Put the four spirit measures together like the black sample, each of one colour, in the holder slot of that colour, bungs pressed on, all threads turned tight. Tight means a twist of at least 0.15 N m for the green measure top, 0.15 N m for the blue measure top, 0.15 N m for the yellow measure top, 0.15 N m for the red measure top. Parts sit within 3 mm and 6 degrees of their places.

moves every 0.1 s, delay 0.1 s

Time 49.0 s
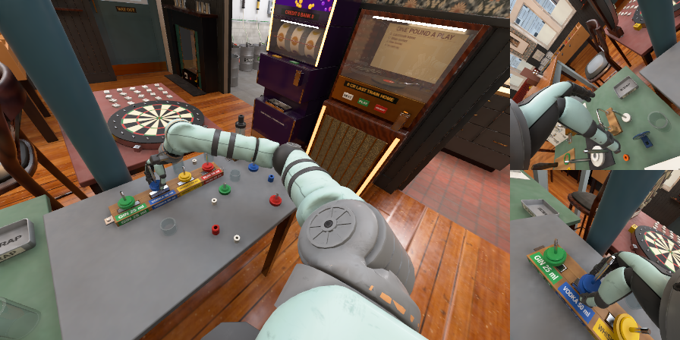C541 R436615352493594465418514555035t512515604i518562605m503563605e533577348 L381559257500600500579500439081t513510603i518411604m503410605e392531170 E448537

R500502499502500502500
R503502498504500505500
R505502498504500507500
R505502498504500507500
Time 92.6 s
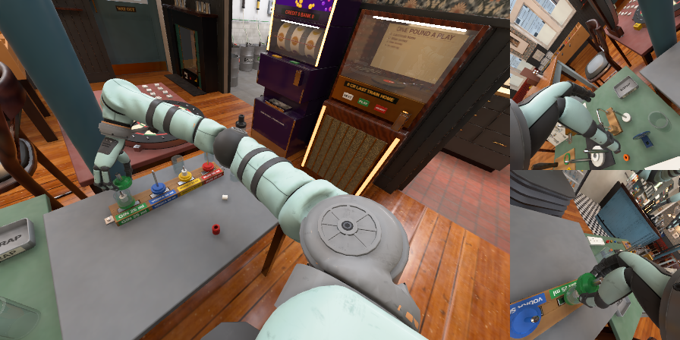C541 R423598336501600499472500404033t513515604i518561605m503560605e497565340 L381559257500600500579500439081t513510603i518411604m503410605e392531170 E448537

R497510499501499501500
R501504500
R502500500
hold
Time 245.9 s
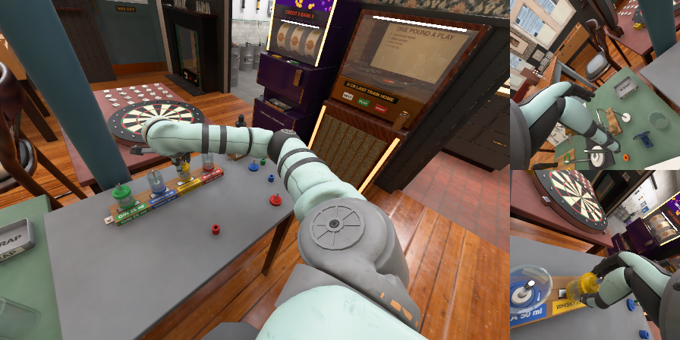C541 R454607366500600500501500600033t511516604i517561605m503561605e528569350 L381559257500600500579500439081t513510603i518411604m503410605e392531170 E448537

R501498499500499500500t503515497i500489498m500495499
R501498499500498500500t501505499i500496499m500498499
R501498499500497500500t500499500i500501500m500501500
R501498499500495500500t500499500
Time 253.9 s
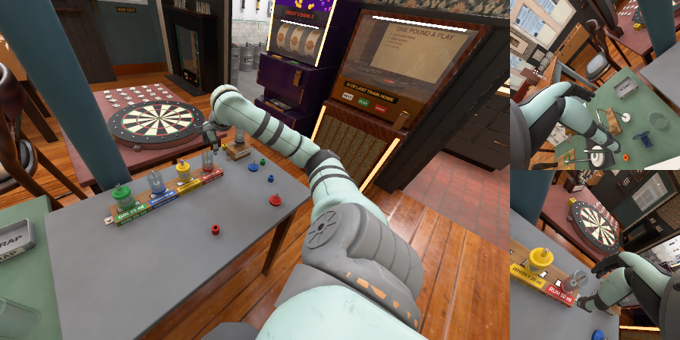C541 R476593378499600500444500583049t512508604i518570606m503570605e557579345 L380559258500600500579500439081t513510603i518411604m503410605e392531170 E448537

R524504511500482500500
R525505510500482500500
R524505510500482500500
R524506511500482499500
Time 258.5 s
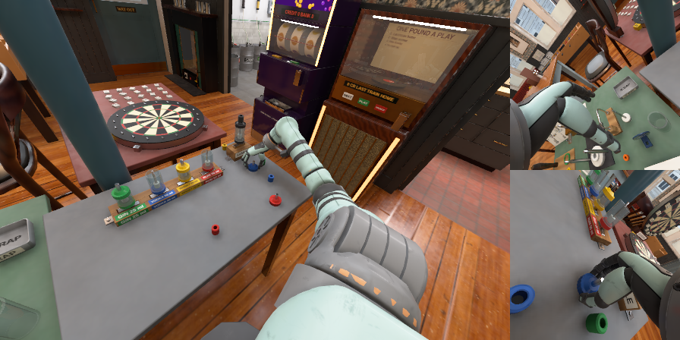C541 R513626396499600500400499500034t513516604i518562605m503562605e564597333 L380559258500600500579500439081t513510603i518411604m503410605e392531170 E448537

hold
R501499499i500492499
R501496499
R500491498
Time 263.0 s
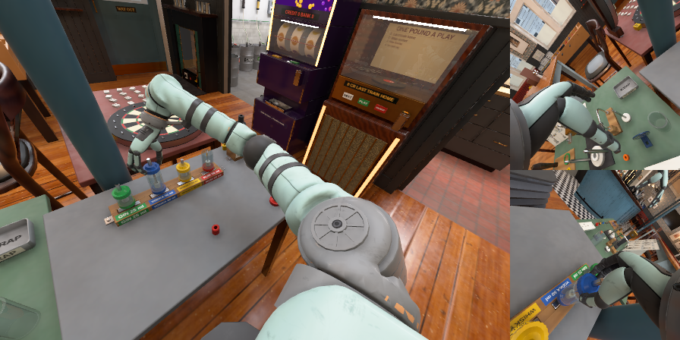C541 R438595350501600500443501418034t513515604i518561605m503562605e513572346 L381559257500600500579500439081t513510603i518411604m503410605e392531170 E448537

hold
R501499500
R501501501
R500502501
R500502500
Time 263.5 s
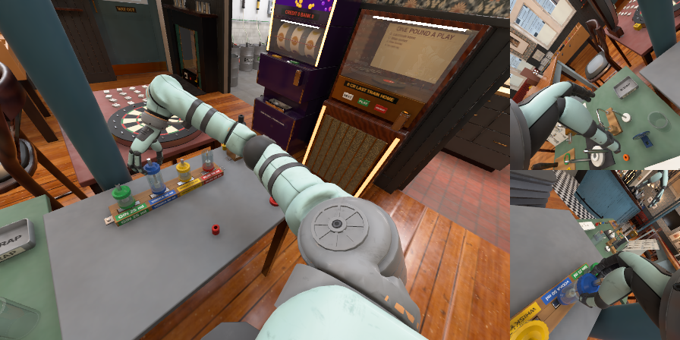C541 R438596351501600500443500418034t513515604i518561605m503562605e513572346 L381559257500600500579500439081t513510603i518411604m503410605e392531170 E448537

R501502500
R501503499
R501503499
R501502499
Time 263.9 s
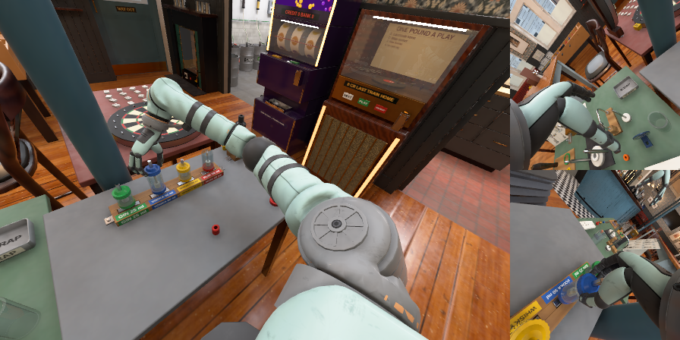C541 R437598351501600500443500418034t513515604i518561605m503562605e513573345 L381559257500600500579500439081t513510603i518411604m503410605e392531170 E448537

R501501499
hold
hold
R501499499501519500500t502519496i499488497m501493498
R501500499501539500500t502520495i499487497m501492498
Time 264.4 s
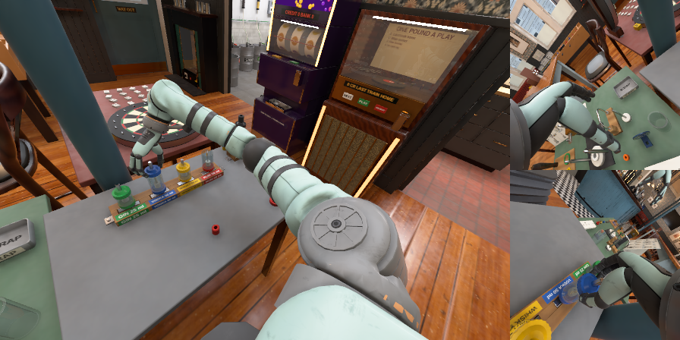C541 R437599351500600500443500418034t513515604i518561605m503562605e513574345 L381559257500600500579500439081t513510603i518411604m503410605e392531170 E448537

R502500500500546501500
R502499500500547501500t502521495
R501500500500547501500e521503502
R501500499500547501500
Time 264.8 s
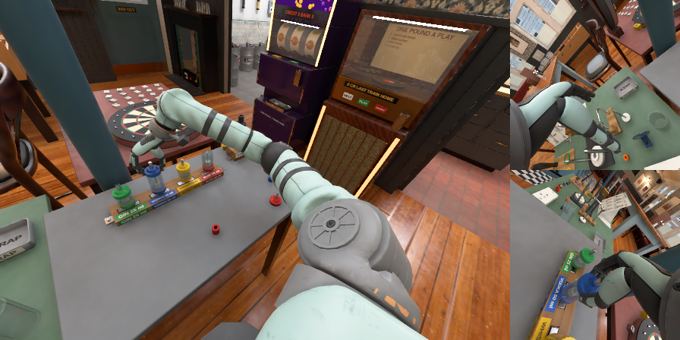C541 R437599351501600501405501470033t512516604i518561605m504562605e527577348 L381559257500600500579500439081t513510603i518411604m503410605e392531170 E448537

R501500499500546501500
R501500499500546500500e496496501
R501500500500547500500
R501500500500547501500
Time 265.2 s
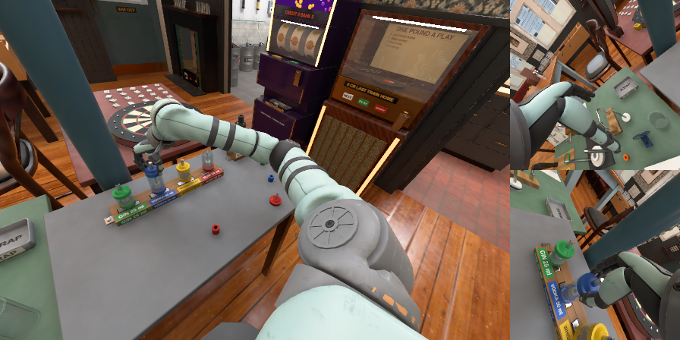C541 R437599351500600500408501539033t512516604i518561605m504562605e530575349 L380559258500600500579500439081t513510603i518411604m503410605e392531170 E448537

R501500499500547500500
R501500499500547500500
R500500500500547500500
R501499500501544499500
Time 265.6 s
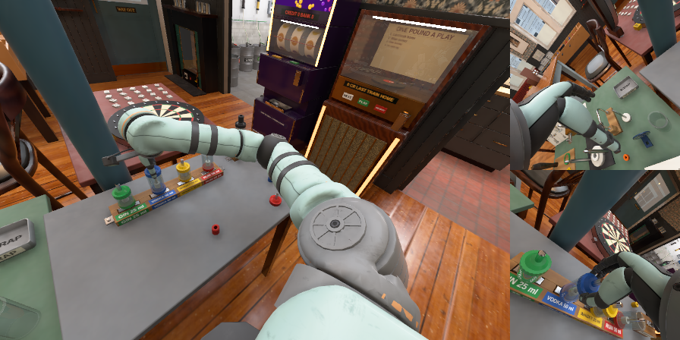C541 R437599351499600499456500590033t512516604i518561605m504562605e520571348 L380559258500600500579500439081t513510603i518411604m503410605e392531170 E448537

R501499500501527499500
R501499499501509500500
hold
hold
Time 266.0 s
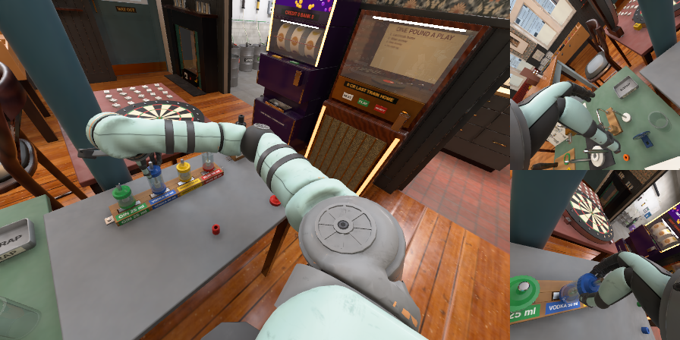C541 R437599351499600501497499600033t512516604i518561605m504562605e511565347 L381559257500600500579500439081t513510603i518411604m503410605e392531170 E448537

R501499500499499500500t503516497i499490498m500494498
R500499500499498500500t501505499i500497499m500498499
R501499499500497499500t500499500i500501500m500501500
R501500499501495499500t499499500i500501500m500501500
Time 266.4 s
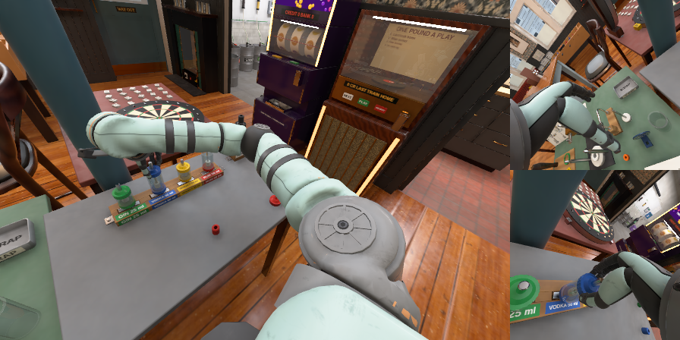C541 R437599351499600500495500600034t513515604i518561605m503562605e511565347 L381559257500600500579500439081t513510603i518411604m503410605e392531170 E448537

R501499499501488500500t499498500i500502500m500502500
R501499499500479500500t499498500i500502500m500503500
R501500499499466500500t500495500i500506500m500506500
R502500499499456500500t500496500
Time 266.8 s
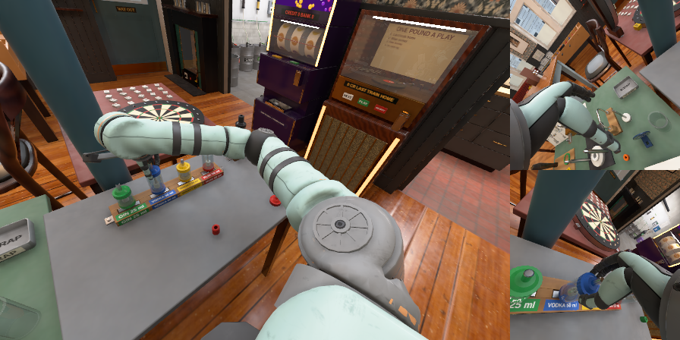C541 R437599351500600501476499597039t512513604i518564605m503564605e515569347 L381559257500600500579500439081t513510603i518411604m503410605e392531170 E448537

R502499500500452500500
R501498500500451501500
R501498499500450501500i499501500e521511499
R501499499500450501500t501500500
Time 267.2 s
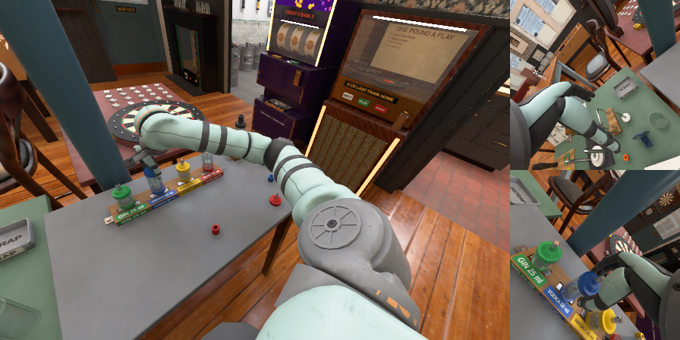C541 R437599351501600500419501558047t512509604i518569605m503569605e527575348 L381559257500600500579500439081t513510603i518411604m503410605e392531170 E448537

R500499500499450500500
R500498500499451500500
R500498499499451501500e480503497
R501498499500451500500
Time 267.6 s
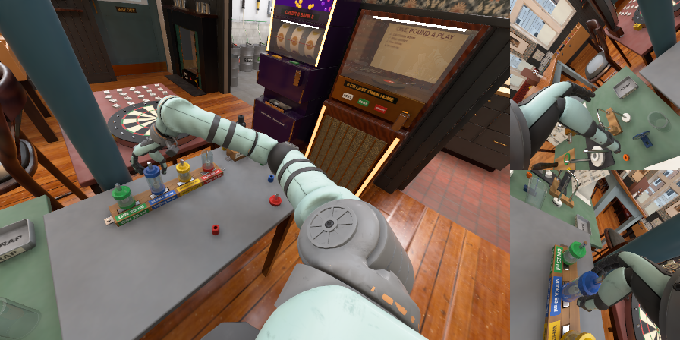C541 R437600351501600501401501486048t513509604i517569605m503569605e529577348 L380559258500600500579500439081t513510603i518411604m503410605e392531170 E448537

R501498499500451500500
R501498498500454500500
R501497498500472500500
R501498499501490500500
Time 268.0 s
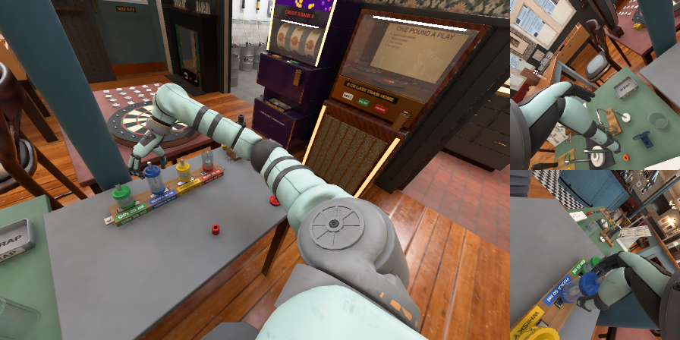C541 R437600351499600500436500423048t513509604i517569605m503569605e516574346 L381559257500600500579500439081t513510603i518411604m503410605e392531170 E448537

hold
hold
R500498499500501499500t500503500i500497500m500498500
R499497499t500506500i500495500m500495500
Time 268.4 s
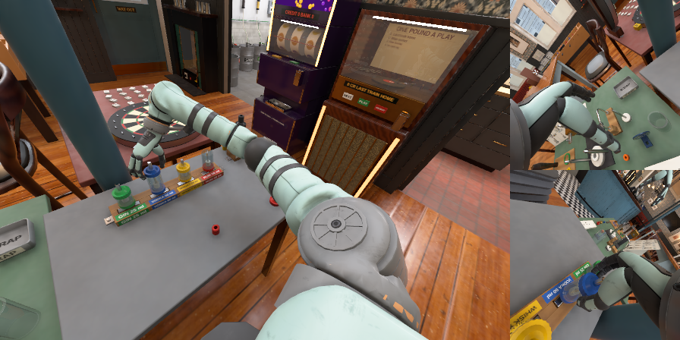C541 R437599351499600501443500418048t513509604i517569605m503569605e514573346 L381559257500600500579500439081t513510603i518411604m503410605e392531170 E448537

R500498499500501500500
R501499499500502500500t500505500i500495500m500495500
Rt500504500i500495500m500495500
R501499499500502500500t500499500i500495500m500495500
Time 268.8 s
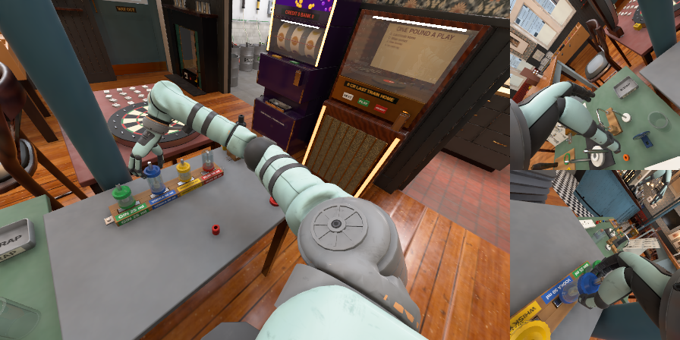C541 R437599351500600500441500419038t513514604i517564605m503564605e514573346 L381559257500600500579500439081t513510603i518411604m503410605e392531170 E448537

R501499499500505499500t500502500i500498500m500499500
R501499499500508499500t501511498i500494499m500498499
R501499499500514500500t502520496i500491498m500497499
R501499500500523500500t502522495i500489497m500495498
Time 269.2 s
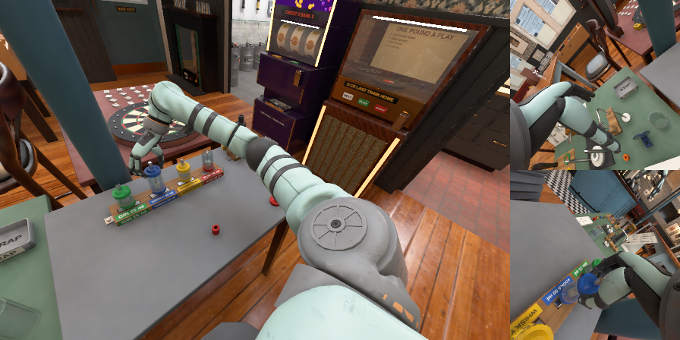C541 R437599351501600500436501423036t513514604i517562605m503562605e515574346 L381559257500600500579500439081t513510603i518411604m503410605e392531170 E448537

R501498500501534500500t502522495i500487497m500493498e522510502
R501499499501544500500t502520495i499486496
R501499499500548501500i499486497
R501498499500548501500t503520495
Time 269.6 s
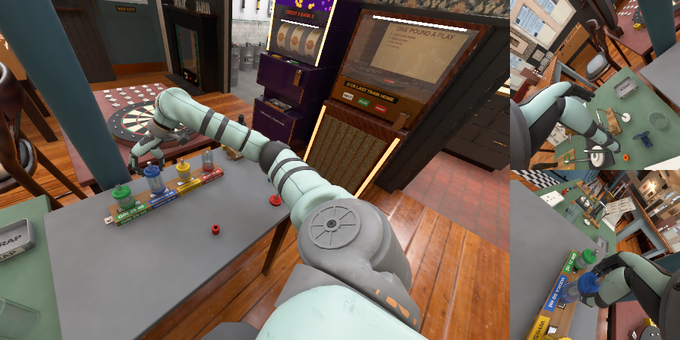C541 R437599351502600501407502464033t512516604i518562605m503562605e525576347 L381559257500600500579500439081t513510603i518411604m503410605e392531170 E448537

R500498499501548501500e507496502
R500499499501548500500
R500499499500548500500
R501499499501548500500
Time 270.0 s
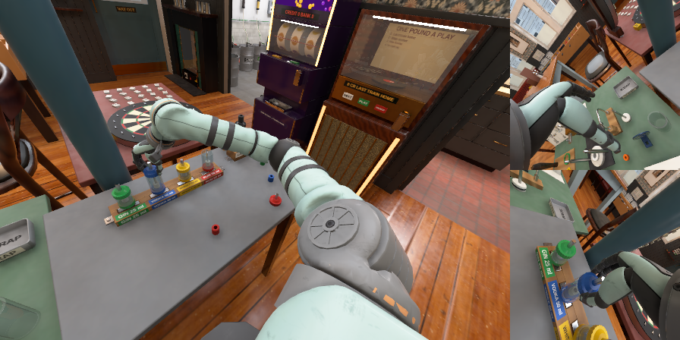C541 R437599351501600500407501537033t512516604i518562605m503562605e530574349 L381559257500600500579500439081t513510603i518411604m503410605e392531170 E448537

R501499499501549500500e471494497
R500499499501549500500
R500499499501549499500
R501498500501545499500
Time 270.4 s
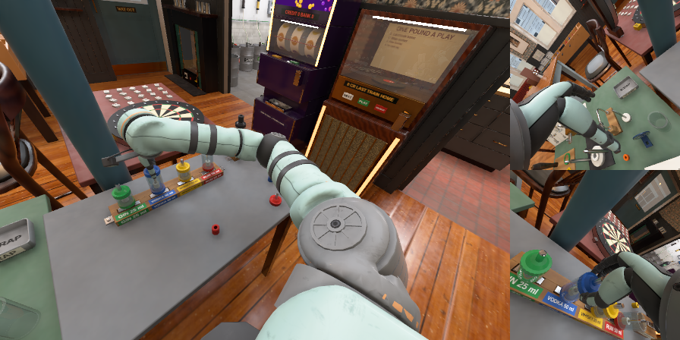C541 R437599351500600499456500590033t512516604i518562605m503562605e519570348 L381559257500600500579500439081t513510603i518411604m503410605e392531170 E448537

R501498500501527499500
R501498500501509499500
hold
hold
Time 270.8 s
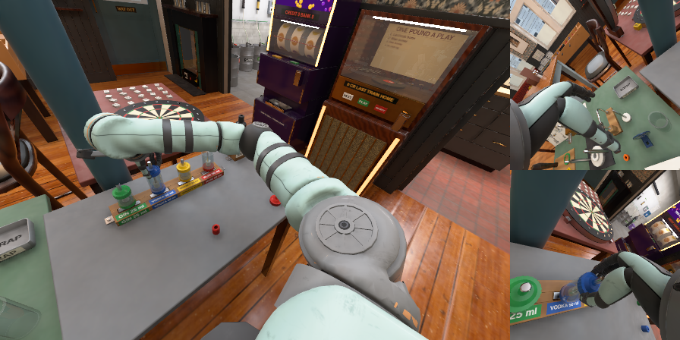C541 R437599351500600500498500600033t512516604i518562605m503562605e510564347 L381559257500600500579500439081t513510603i518411604m503410605e392531170 E448537

hold
hold
Rt502510498i500493498m500497499
R501498499500498500500t499500500i500499500m500499500
R501498499500497500500t500499500i500501500m500501500
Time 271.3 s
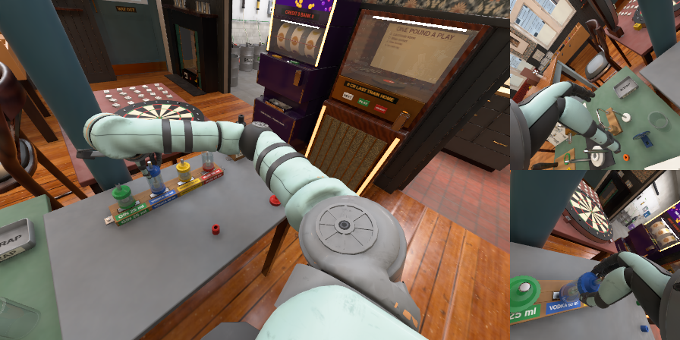C541 R437599351500600500498500600033t512516604i518562605m503562605e510564347 L381559257500600500579500439081t513510603i518411604m503410605e392531170 E448537

R501498499500495500500t500499500i500502500m500502500
R501498499500488500500t500499500i500502500m500503500
R501498499500479500500t500498500i500503500m500503500
R502499499500466500500t500495500i500505500m500505500
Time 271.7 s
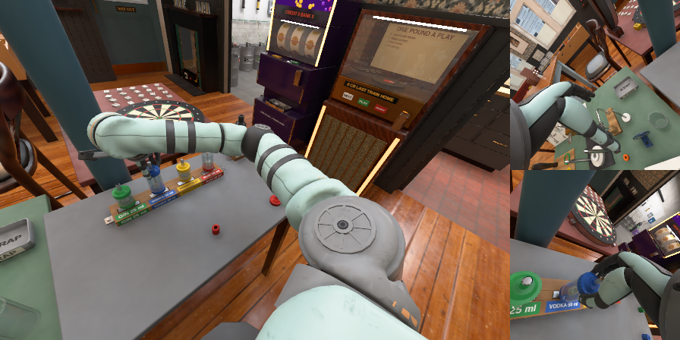C541 R437599351500600500487500599038t512514604i518564605m503564605e512566347 L381559257500600500579500439081t513510603i518411604m503410605e392531170 E448537

R501499499499456500500
R501498500499452500500m501503500
R501498499500450501500i500501500
R501498499500450501500
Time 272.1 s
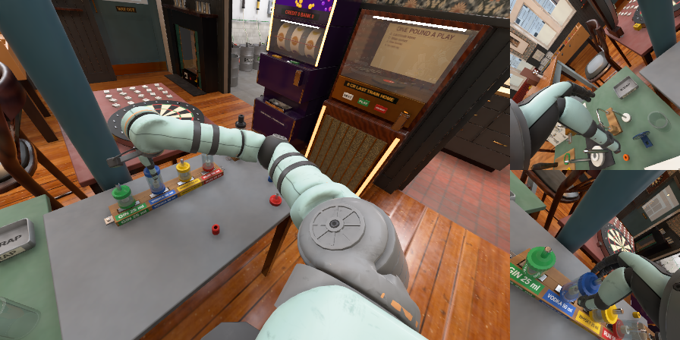C541 R437599351502600500432501573046t512510604i518569605m503568605e524573348 L381559257500600500579500439081t513510603i518411604m503410605e392531170 E448537

R501498500499450500500e512509498
R501499500499451500500
R500499499499451501500
R501499499499451500500
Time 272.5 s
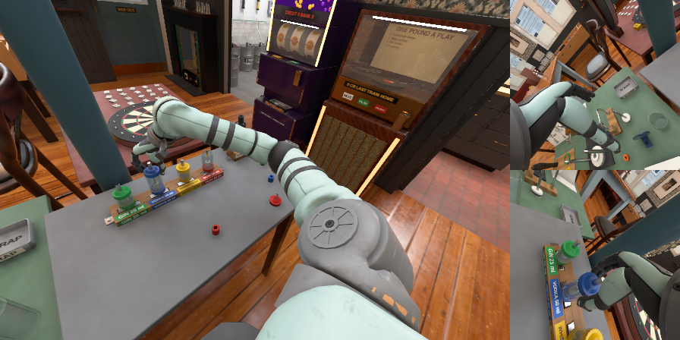C541 R437599351502600501400502506047t512509604i518569605m504569605e530576348 L380559258500600500579500439081t513510603i518411604m503410605e392531170 E448537

R501498499499451500500e471500496
R500498499499450500500
R500498499500453500500
R501497499500472500500
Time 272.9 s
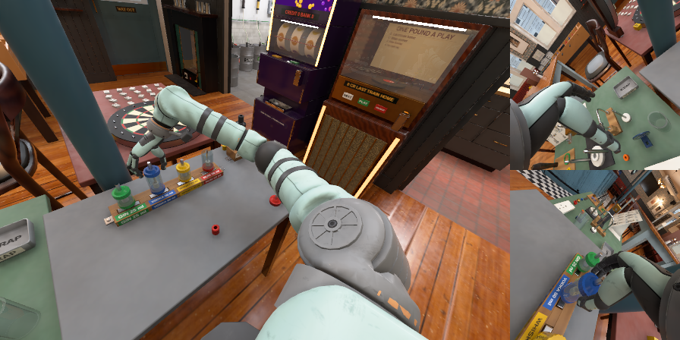C541 R437599351501600500424500435047t512509604i518569605m504569605e519575346 L381559257500600500579500439081t513510603i518411604m503410605e392531170 E448537

R501497498500491500500
hold
R502499499501500500500
hold
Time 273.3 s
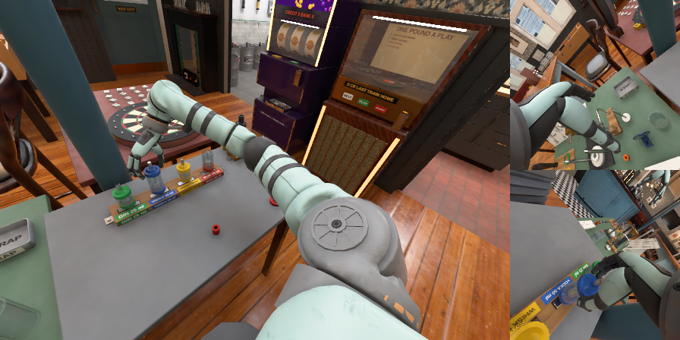C541 R437599351500600500442500418047t512509604i518569605m504569605e513573346 L381559257500600500579500439081t513510603i518411604m503410605e392531170 E448537

R501499500t500503500i500497500m500498500
R500499500t500506500i500495500m500495500
R500500500500501500500i500495500
Rt500505500i500495500m500495500
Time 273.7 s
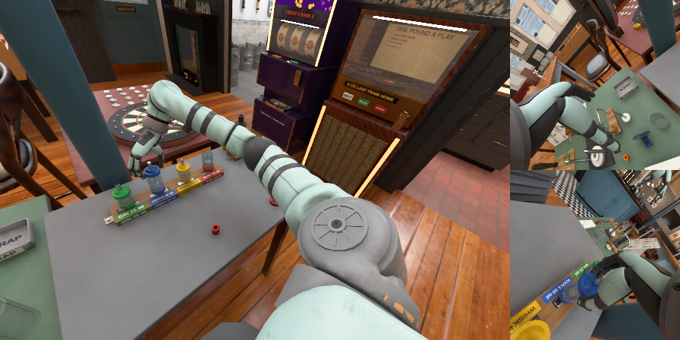C541 R437599351500600500442500418043t512511604i518567605m504567605e513573346 L381559257500600500579500439081t513510603i518411604m503410605e392531170 E448537

R502499500500501500500t500504500i500495500m500496500
R501499499501502500500t500499500i500495500m500496500
R501499499501503500500t501503500i500498500m500499500
R501499499500504500500t501512498i500494499m500498499
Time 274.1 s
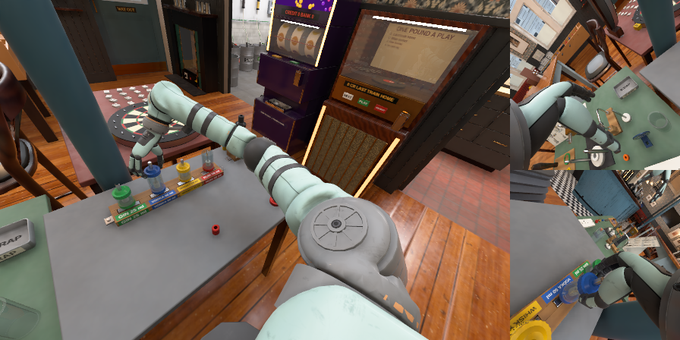C541 R437600351500600501440501420036t512514605i518562605m504563605e514573346 L381559257500600500579500439081t513510603i518411604m503410605e392531170 E448537

R501499500500507500500t502521496i499490498m500496499
R501498500500515500500t502521495i499489497m500495498
R501499499500523500500t502521495i499486497m500492499
R501499499500534501500m500492498
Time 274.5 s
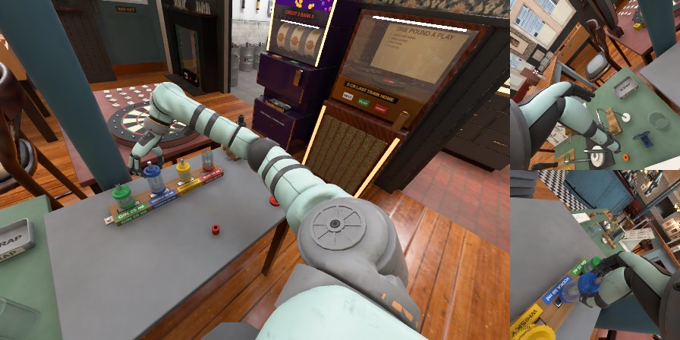C541 R437600351501600501430501429034t512516604i518562605m504563605e517574346 L381559257500600500579500439081t513510603i518411604m503410605e392531170 E448537

R501499499500544501500
R501499499500547500500e523503502
R501499499501548500500
R500499499501548501500
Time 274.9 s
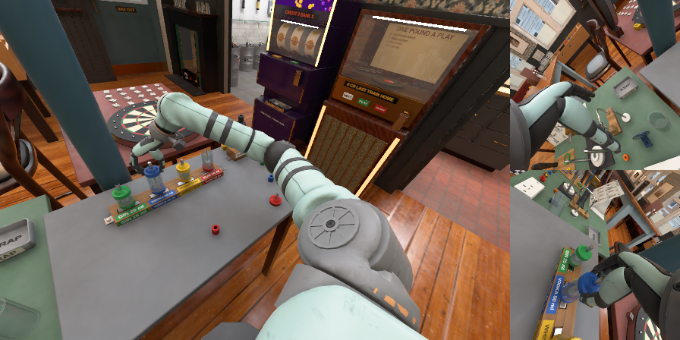C541 R437600351501600500402501482033t512516604i518562605m503562605e528576348 L380559257500600500579500439081t513510603i518411604m503410605e392531170 E448537

R500499499500548501500e497497501
R500499499500549501500
R500499499501549500500
R500499499501548500500
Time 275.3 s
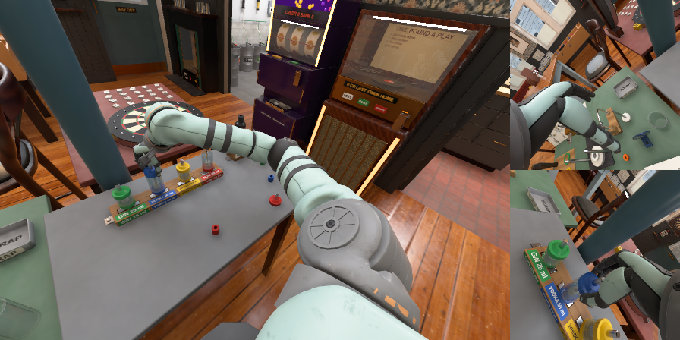C541 R437600351500600500416500554033t512516604i518561605m503562605e528574349 L380559258500600500579500439081t513510603i518411604m503410605e392531170 E448537

R501499500500548500500
R501499500500549499500
R500498499501545499500
R500498499502527499500
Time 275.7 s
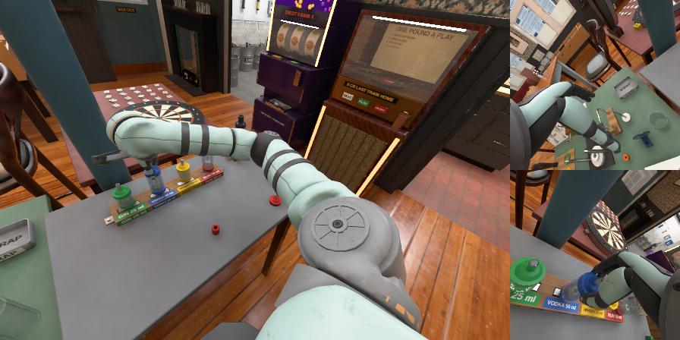C541 R437600352500600499475501597033t511516604i518561605m503562605e515569347 L380559258500600500579500439081t513510603i518411604m503410605e392531170 E448537

R501498500501509499500
Rt504521495
hold
Rt503516497i500490498m500495499
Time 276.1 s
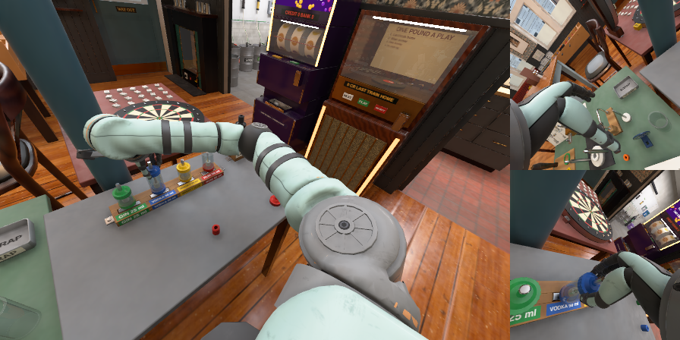C541 R437600352500600501499499600033t511516604i518561606m503562605e510565346 L381559257500600500579500439081t513510603i518411604m503410605e392531170 E448537

Rt500506499i500496499m500498499
R501499499500498500500t499500500i500501500m500501500
R501499499500496500500t499499500m500501500
R501498499500495500500t500498500i500502500m500502500
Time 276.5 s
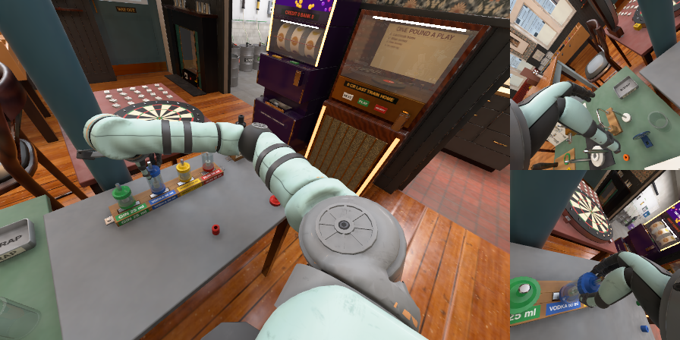C541 R437600352500600500497500600035t512515604i518562606m503562605e510565346 L381559257500600500579500439081t513510603i518411604m503410605e392531170 E448537

R501498499500488500500t500498500i500502500m500502500
R501499499500479500500t500495500i500506500m500506500
R501499499500467500500t501495500m500506500
R501498500500456500500t501497500m500504500
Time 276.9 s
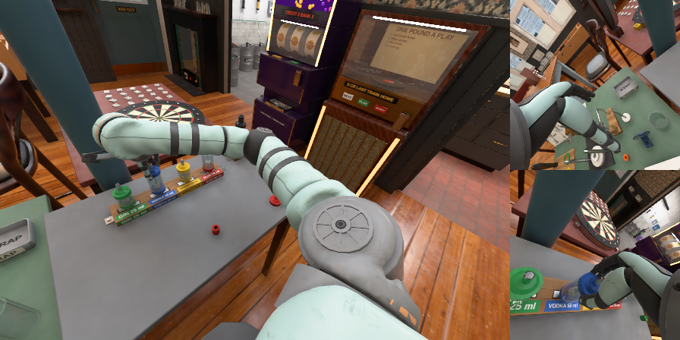C541 R437600351501600500478500598041t511512605i518565606m503565605e514569347 L381559257500600500579500439081t513510603i518411604m503410605e392531170 E448537

R502498500500451500500
R502498499499450500500
R501498499499450500500
R501498500499450501500e512510499
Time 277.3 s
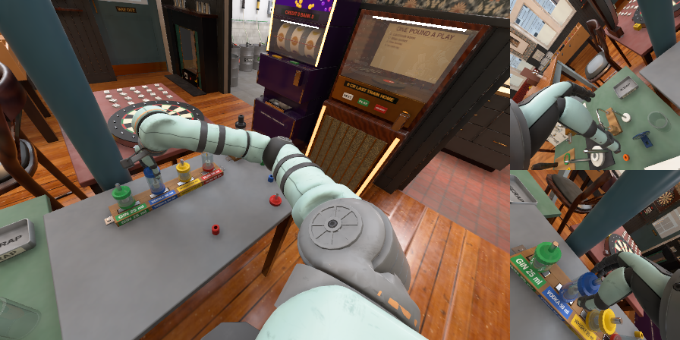C541 R437600351502600501420501559047t512509604i518569606m503569605e527574349 L380559257500600500579500439081t513510603i518411604m503410605e392531170 E448537

R500498500499450501500
R500499499499450500500
R501498499499451500500
R501498499499451500500e472500495
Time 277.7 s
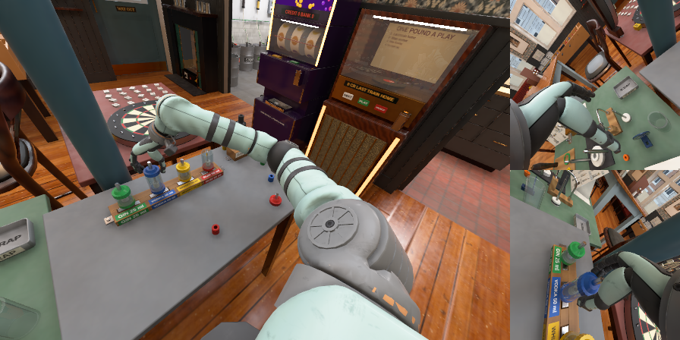C541 R437599351501600501401501487047t512509604i518569606m503569605e529576348 L381559257500600500579500439081t513510603i518411604m503410605e392531170 E448537

R501498499500450500500
R500498499500453500500
R500498499500471500500
hold
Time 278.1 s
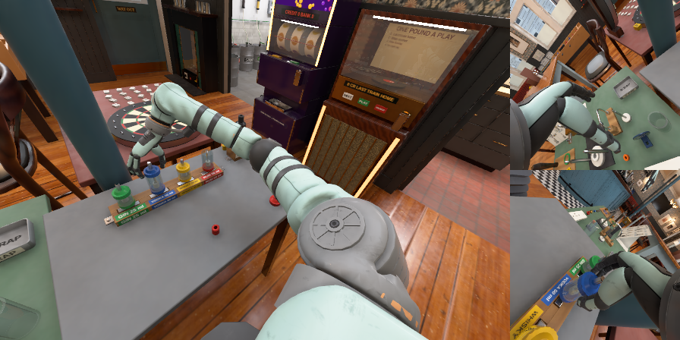C541 R437599351500600500436500423047t512509604i518569606m503569605e515574346 L381559257500600500579500439081t513510603i518411604m503410605e392531170 E448537

hold
hold
R502499499
hold
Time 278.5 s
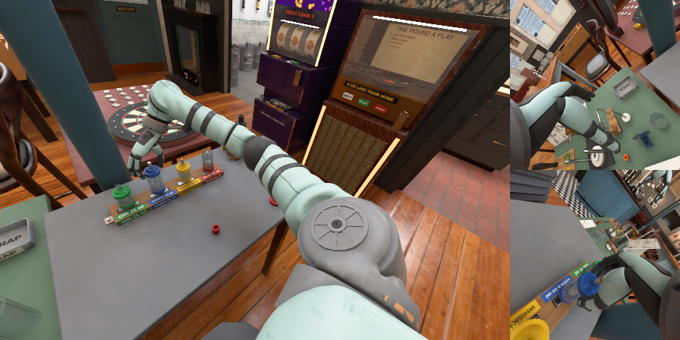C541 R437599351500600500443500418047t512509604i518569606m503569605e513573346 L381559257500600500579500439081t513510603i518411604m503410605e392531170 E448537

Rt500506500i500496500m500495500
hold
R501498498500501500500i500495500
Rt500505500i500495500m500495500
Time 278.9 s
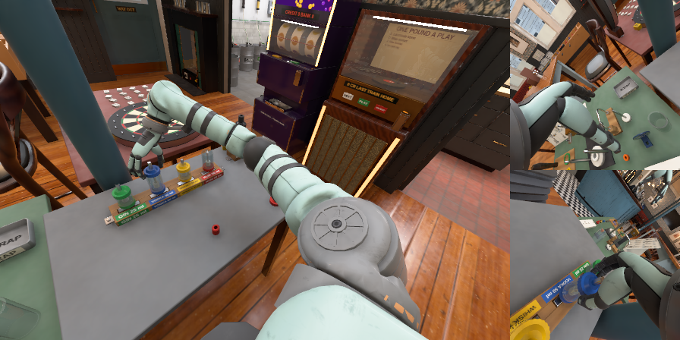C541 R437599351500600501442501418041t512513605i518567606m503566605e513573346 L381559257500600500579500439081t513510603i518411604m503410605e392531170 E448537

R501499499500502500500i500494500m500495500
R501499499500502500500t500499500i500497500
R501499499500503500500t501504499i500497499m501499499
R501499499500505500500t502513498i499492498m501498499
